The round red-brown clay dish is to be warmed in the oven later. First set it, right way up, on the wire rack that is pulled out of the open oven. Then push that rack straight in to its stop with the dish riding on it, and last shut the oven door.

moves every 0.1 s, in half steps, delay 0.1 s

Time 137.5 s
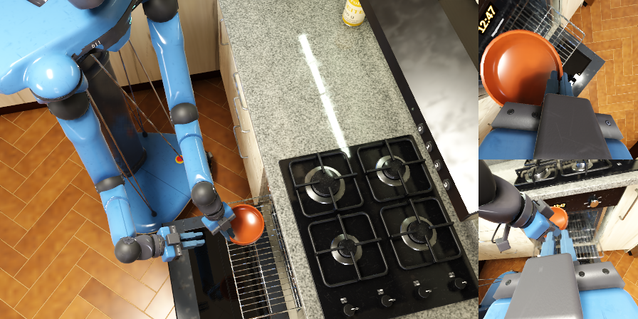C564 R477847349588540526529500404014e395858400 L498874359534589470424507436006e458834454

R500536502e500540500 L500536500e500540498
R500542500e500542500 L500540500e500540498
R498542500e500542500 L500538500e500542500
R498540500e500542500 L500538502e500542500
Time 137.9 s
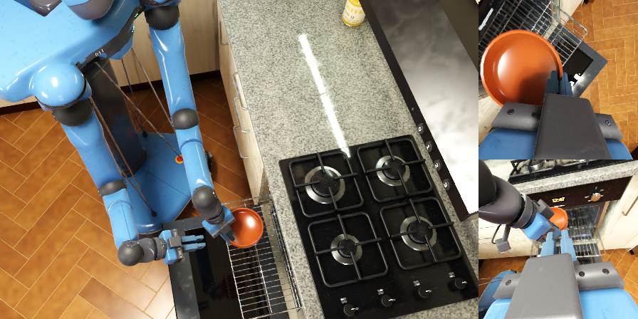C564 R477855350588540526529500404014e396865400 L498881359534589469424507436006e458840454

R500540500e500540500 L498540502e500542500
R500540502e500540500 L498540502e500540500
R500538502e500540500 L500536500e500540498
R498536500e500540498 L500534500e500540498
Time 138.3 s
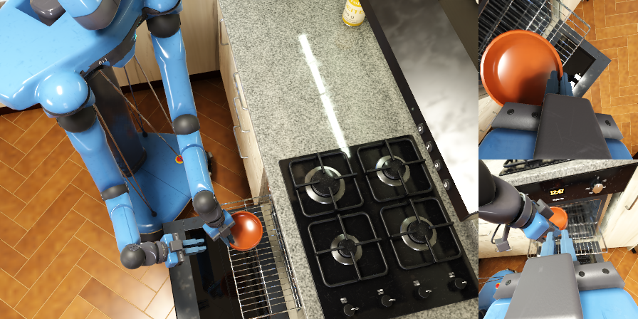C564 R477864350588540526529500404014e395874400 L498891359534589469424507436006e458850454

R498540500e500540500 L500538500e500540500
R500540500e500540500 L500538502e500540500
R500540500e500540500 L500538502e500540500
R500538502e500540498 L498536500e500540500
